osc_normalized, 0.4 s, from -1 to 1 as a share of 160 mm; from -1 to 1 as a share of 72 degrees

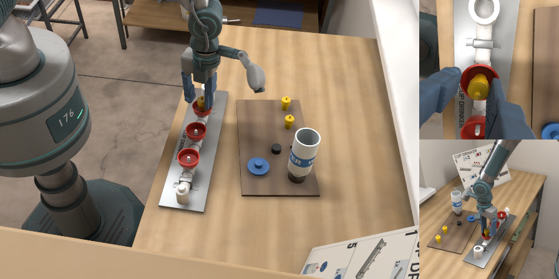R 504 144 95, 1 -1 -100, 100 -5 1, 37. Base. Camera 763 -561 795, -22 62 -75, 94 33 0

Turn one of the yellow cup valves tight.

[-0.025, 0.071, 0.002, -0.004, 0.001, 0.656, 0.18, 0.000, 0.000, 0.000]
